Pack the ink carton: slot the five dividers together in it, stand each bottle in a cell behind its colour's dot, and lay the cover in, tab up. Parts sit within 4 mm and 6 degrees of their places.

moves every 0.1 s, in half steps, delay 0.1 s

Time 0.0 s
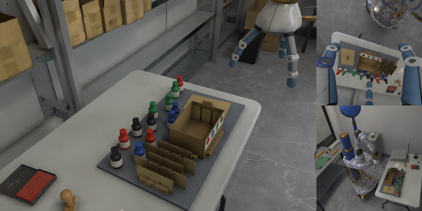C536 R564576397500600499432500426142t500418647i571541647m429541647e607461351

hold
B503499500
B512497500
B523494500
B531492500
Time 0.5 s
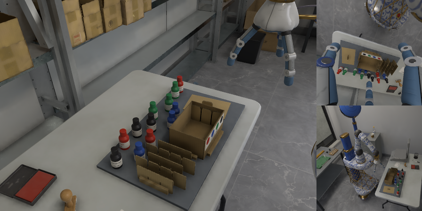C536 R562576401500600500432500426142t500418647i571541647m429541647e604461355

B536491500
B537491500
B534492500
B527493499
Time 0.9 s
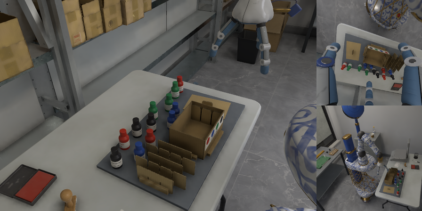C536 R553576413500600499432500426142t500418647i571541647m429541647e597461366

B517496499
B507498500
hold
hold
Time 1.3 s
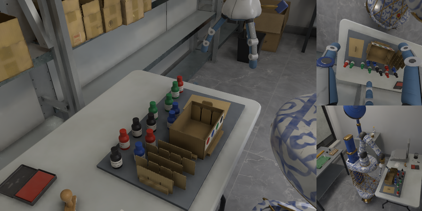C536 R550576419500600499432500427142t500418647i571541647m429541647e592461373

hold
hold
R497506495500498500500t500506500i495497500m505497500
R490514488t500512500i490494500m510494500
R479522481500496500500t500511500i490494500m510494500
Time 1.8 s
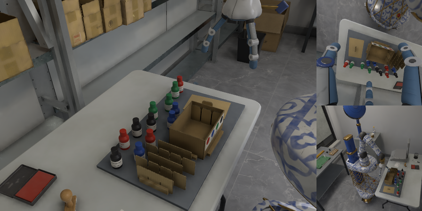C536 R549577418500600499433500426140t500422647i568539647m432539647e592462374

R472528472500494500500t500509499i491495499m509495499
R465534465t500506500i491495500m509495500
R463538462500496500500t500505500i490495500m510495500
R463540460500494502500t500506500i490494500m510494500
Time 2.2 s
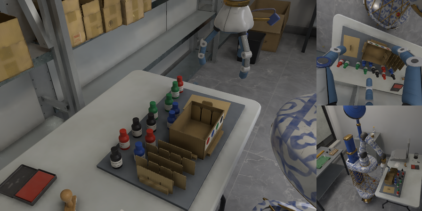C536 R543584411501600499435500424113t500434647i555532647m445532647e587463377

R463542460500494502500t500507500i490494500m510494500
R461544460500494502500t500508500i490494500m510494500
R459546460t500508500i490494500m510494500
R463546462500496500500t500508500i490494500m510494500
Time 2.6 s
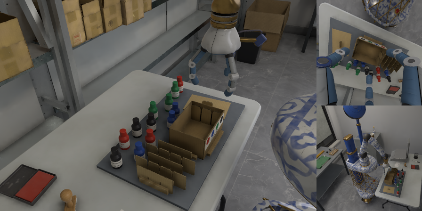C536 R534594402500600499439500421089t500443647i543525647m457525647e578467381

R463546462500494500500t500508500i490494500m510494500
R461548460500494502500t500508500i489494500m511494500
R461548460500494502500t500510500i489494500m511494500
R463546460t500512500i489494500m511494500
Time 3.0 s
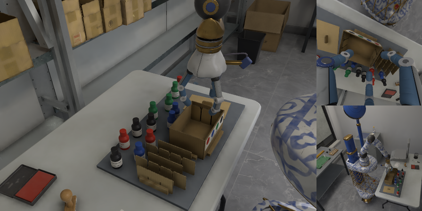C536 R526604394500600499442500419063t500453647i531518647m469518647e566473383

R461544460500496502500t500512500i489494500m511494500
R463542460500494500500t500512500i493496500m507496500
R463542460500494500500t500513500i495497500m505497500
R463540462500496502500t500513500i496498500m504498500
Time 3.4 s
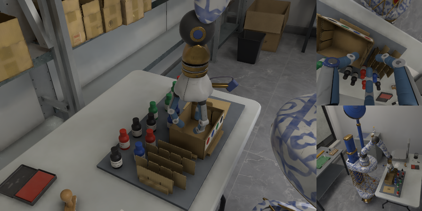C536 R517614385501600499445500417036t500468647i520512647m480512647e554481381

R463534462500496502500t500504500i497498499m503498499
R470528467500494500500t500506497i489493495m511493495
R475524474500494500500t500503500i499499500m501499500
R482516483t500505498i496498498m504498498
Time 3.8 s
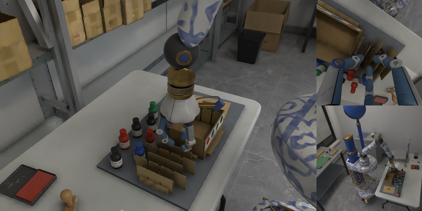C536 R510622378501600499448500414019t500478645i513507645m487507645e545487378

R492508489500498502500t500510496i490494494m510494494
R497504495t500501501i503502501m497502501
R498502500
hold
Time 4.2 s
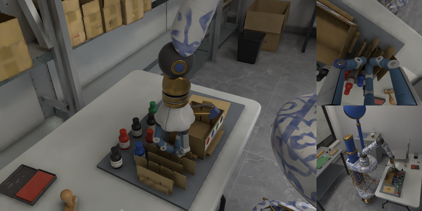C536 R508624376500600499449500414011t500483645i510506644m490506644e544488377

hold
R502512500t500503500i499500501m501500501
R504526501t500503499i497498499m503498499
R502526500t500502500i499499500m501499500
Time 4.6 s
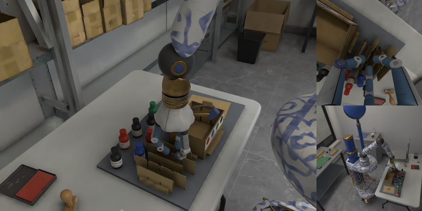C536 R508626376500600499449499414020t500482647i515509647m484509647e542490377

R500518500t500501500i499499500m501499500
R502508500t500506498i493496497m507496497
Rt500502500i499500500m501500500
R500500500t500502499i498499499m502499499
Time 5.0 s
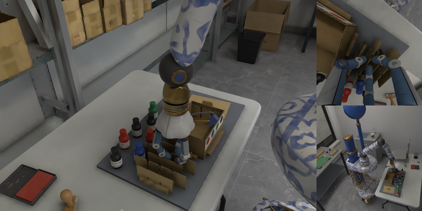C536 R508629376500600499449499414010t500486646i511507645m489506645e541492377

Rt500505498i494496497m506496497
Rt500503501i498499502m502499502
Rm501500502
Rt500499500i501501500m499501500
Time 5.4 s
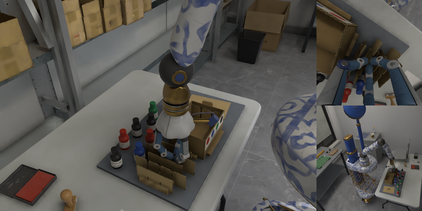C536 R508629376500600499449499414005t500489646i509505645m491505645e541492377

Rt500505497i493496495m506496495
Rt500510493i487492490m513492490
Rt500511493i487492490m514492490
R500498500t500512494i488492492m512492492
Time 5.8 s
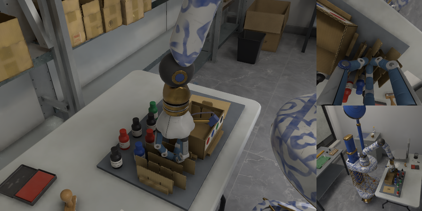C536 R508629376500600499449499414000t500490644i506504643m494504643e541492377

R500494500i488492492m512492492
R500478500t500511495
R500460500
R502446500
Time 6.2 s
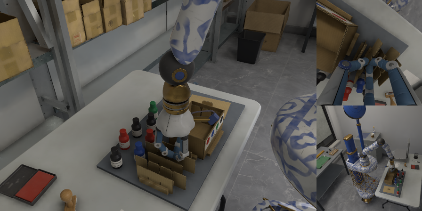C536 R508626376500600499449499414000t500491645i506504643m494504643e544488377

R500436502500502500500
R501436506500512500500
R505442511500524498500
R509454520500532498500
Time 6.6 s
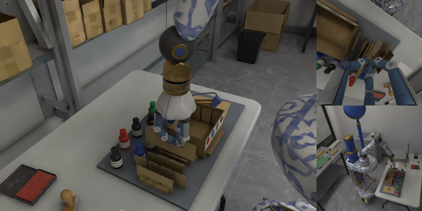C536 R509612377500600500444500417000t500491645i506504643m494504643e553480376

R510464526500536500500
R512476530498538500500
R514486532498538500500
R514492532500538500500
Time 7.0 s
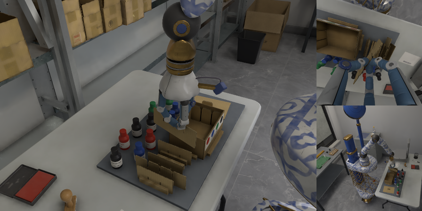C536 R511606382500600499423499436000t500491645i506504643m494504643e558476376

R514496532500538498500
R514500532500536498500
R514504532500536500500
R514504532500536500500
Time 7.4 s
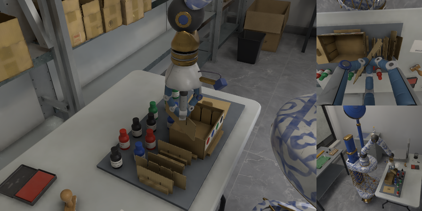C536 R514605390500600499408500460000t500491645i506504643m494504643e559475378

R514506530500538500500
R514508530500538500500
R516508533500536500500
R514508532502536500500
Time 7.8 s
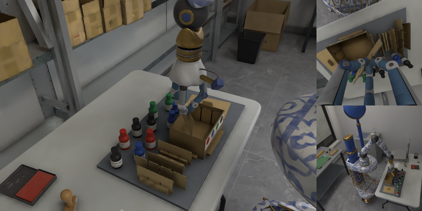C536 R517607397500600499401500489000t500491645i506504643m494504643e559476380

R512508530502536500500
R510506526500536500500
R509506521500536500500
R506504513500528500500
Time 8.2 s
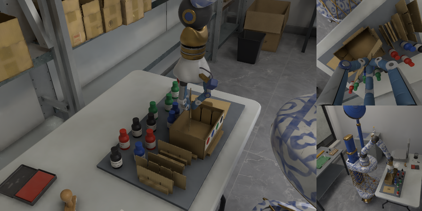C536 R520608403500600500401500517000t500491645i506504643m494504643e558477381

R503502508500516500500
R501500504500508500500
R502500500
hold
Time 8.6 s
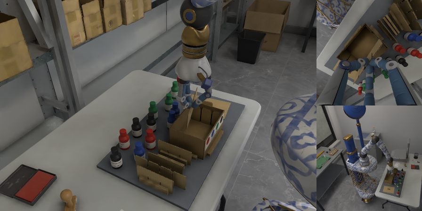C536 R521609404500600499404500528000t500491645i506504643m494504643e558477381

R500500500
hold
hold
R500508502501500494500
R498516502500500488500
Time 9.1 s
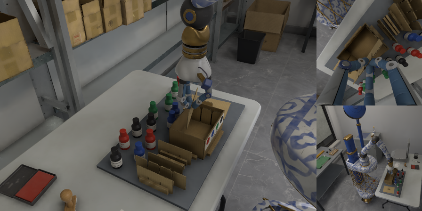C536 R521609404500600500404500528000t500491645i506504643m494504643e558477381

R498518502499502490500
R500514502501508496500
R498510502500520500500
R496508501500530500500
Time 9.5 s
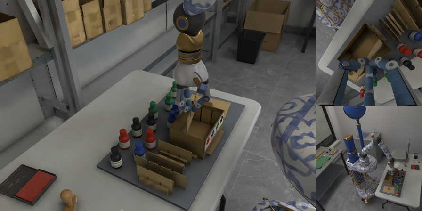C536 R520613405506600499407506535000t500491645i506504643m494504643e553481381

R496506501500528500500
R498508502500522500500
R500516502500512500500
R500526502
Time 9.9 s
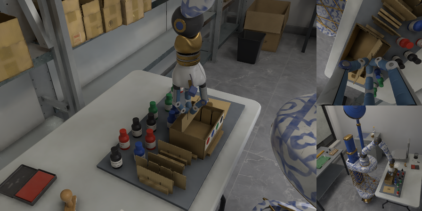C536 R520615405506600498413506550000t500491645i506504643m494504643e551483381

R500536500
R500544500
R500544500
R500540500
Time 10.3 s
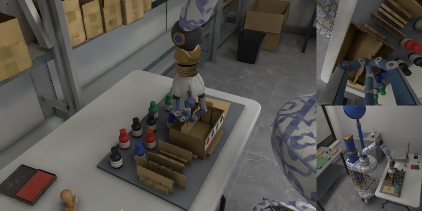C536 R520624405506600498414506550000t500491645i506504643m494504643e546489384

R500530500
R500518500t500508495i491494494m509494494
R502508500t500503498i497498498m503498498
Rt500499500i501500500m499500500
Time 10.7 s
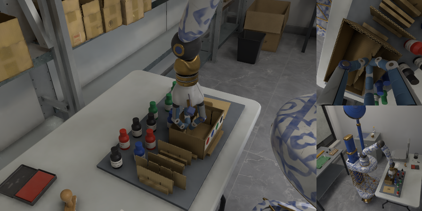C536 R520629405506600498414506550000t500490645i506504643m494504643e544493386

R500500500t500499500i501501500m499501500
Rt500499500i502501500m498501500
Rt500498500i502501500m498501500
Rm499500500
hold
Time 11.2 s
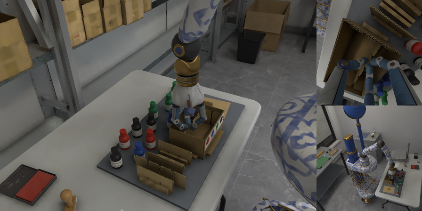C536 R520629405506600498414506550006t500487645i508506644m491506643e544493386

Rt500498500i503501501m497501501
Rt500497501i504502502m496502502
Rt500497501i505502502m495503502
Ri504502502m496502502
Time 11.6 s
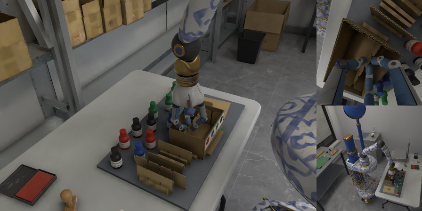C536 R520629405506600498414506550013t500484646i512507645m488507645e544493386

Rt500498501
R500496500
R500482500
R500466500t500502500i499499501m501500501
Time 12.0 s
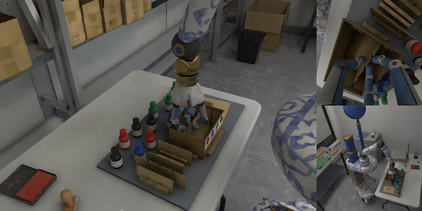C536 R520628405506600498414506550017t500483647i514508646m486508646e545492385

R500456500t500504498i496498498m503498498
R499452496500502500500t500502500i499499500m501499500
R494462485500510500500
R486476468502518502500t500499501
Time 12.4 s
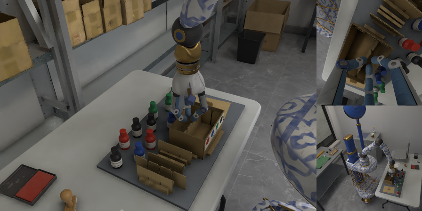C536 R519618404506600498415506553013t500485646i513507646m487507646e549485381

R476490444502522502500
R470500427500524502500
R464510416500528502500
R462516410502528502500e469512431
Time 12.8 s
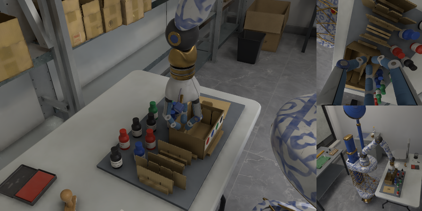C536 R513618389504600498427504568014t500485647i513507646m487507646e545484370

R462518410502526502500
R464520414502526502500
R468520427501526504500
R474516440499524504500
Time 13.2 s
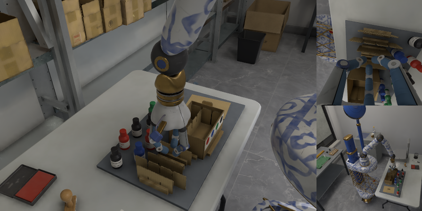C536 R504622371502600500442501581014t500485647i513507646m487507646e539488356

R484510459500518502500
R492506475500512502500
R495504489
hold
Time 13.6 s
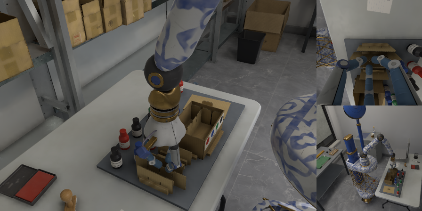C536 R502624364501600500450500587014t500485647i513507646m487507646e538490351

R500500502500500500500
hold
hold
R500512500
R500522500t500502500i499499500m502499500
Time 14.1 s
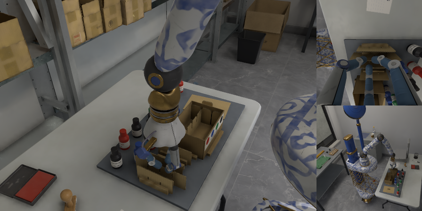C536 R502625364500600500450500587014t500485647i513507646m487507646e537491351

R500524502t500504498i496498498m504498498
R500516500t500501500i499499500m501500500
R500508500
R500502500t500499501
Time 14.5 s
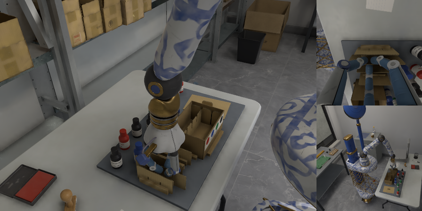C536 R502629365501600500450500587010t500487646i512506646m489507646e535493352

Rm500500501
Rt500503500i498499501m501499501
Rt500505500i496498500m504498500
Rt500505500i495498500m505497500
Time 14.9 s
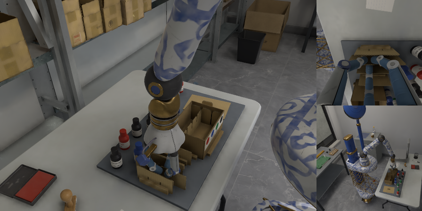C536 R502629365501600500450500587008t500489647i511506647m489506647e535493352

Rt500505500i495497500m505497500
Rt500500499i495497500m500500499
Rt500503498i496498498m505497497
Rt500509495i490495493m512493492
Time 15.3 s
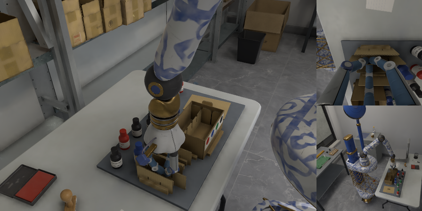C536 R502629365501600500450500587003t500490647i507503648m490506647e535493352

Rt500515492i484492488m519489488
Rt500515492i482491487m520488486
R500498500
R500494500m519488487
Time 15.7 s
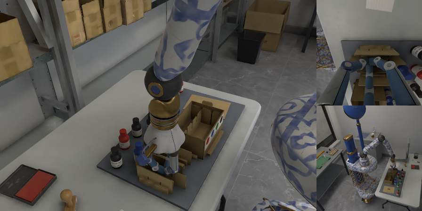C536 R502629365501600500450500587000t500493646i506503646m492505646e535493352

R500482500
R500468500
R500454500
R502446502500498500500
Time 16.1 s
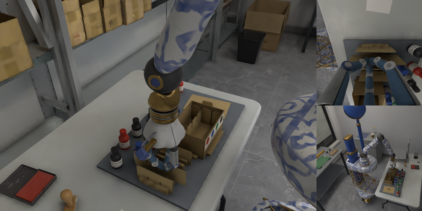C536 R502622365500600500450500587000t500493646i506503646m492505646e539489351

R507442509500488500500
R512444516500476498500
R522452529500468498500
R529464540500464500500
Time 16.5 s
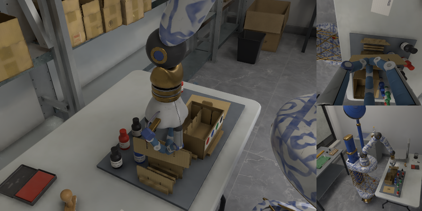C536 R504610368500600500437500578000t500493646i506503646m492505646e547480353

R534474545500462500500
R534482545500464500500
R534488547500462498500
R536494548500462498500
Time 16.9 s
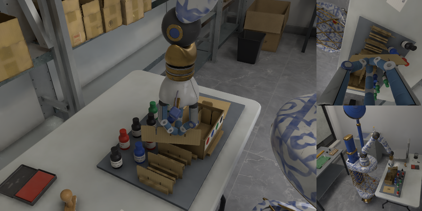C536 R512606378500600500417500556000t500493646i506503646m492505646e554475361

R536498548500464500500
R536500548500464500500
R536502548500462498500
R538506548502462498500
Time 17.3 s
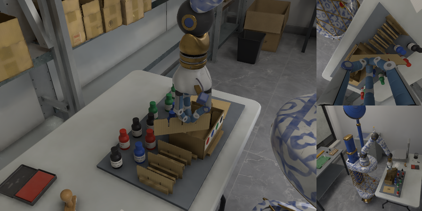C536 R520606389501600499405501530000t500493646i506503646m492505646e558474370

R536506548502464500500
R536506546500464500500
R536506548500462500500
R532504545500462500500
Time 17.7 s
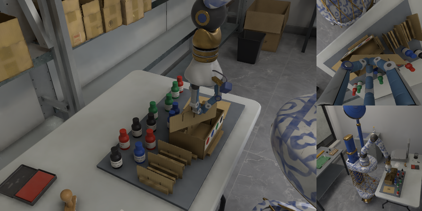C536 R528607399500600500400500502000t500493646i506503646m492505646e562474379

R529504538500464500500
R524504530500466500500
R517504521500474498500
R510502514500484498500
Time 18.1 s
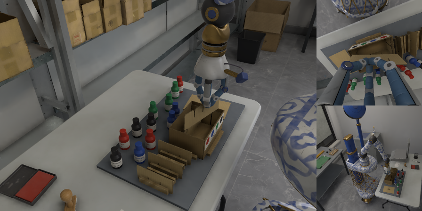C536 R533608406500600499403500477000t500493646i506503646m492505646e566474385

R503502507502492500500
hold
R500500500500500500500
hold
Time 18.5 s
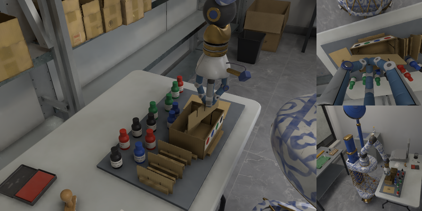C536 R534609407500600500404500473000t500493646i506503646m492505646e566474385

hold
R500506498502502502500
R502514498502504502500
R502516500502502500500
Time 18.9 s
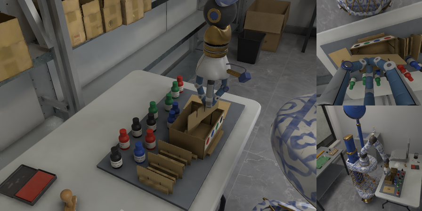C536 R534610407500600501403500475000t500493646i506503646m492505646e565475386

R500512502502494500500
R498510502500482500500
R497508504500472500500
R495506503500472500500
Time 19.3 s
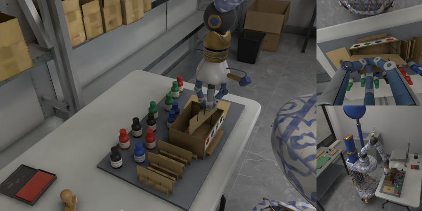C536 R534613407499600501407500463000t500493646i506503646m492505646e564477388

R498508502500478500500
R500516500500486500500
R500526500
R500536500
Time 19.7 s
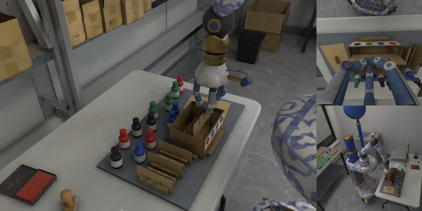C536 R533617407499600501412500453000t500493646i506503646m492505646e562479390

R500544500
R500544500
R500540500
R500528500
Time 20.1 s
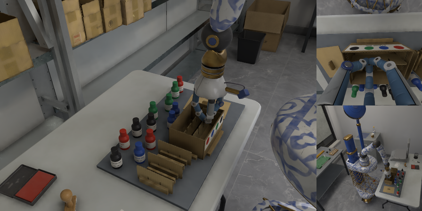C536 R533626407500600501412500453000t500493646i506503646m492505646e556486394

R500520500t500510494i487493491m515491491
Rt500504498i495497497m505497497
Rt500499500i501500500m499500500
Rt500499500i501501500m499500500
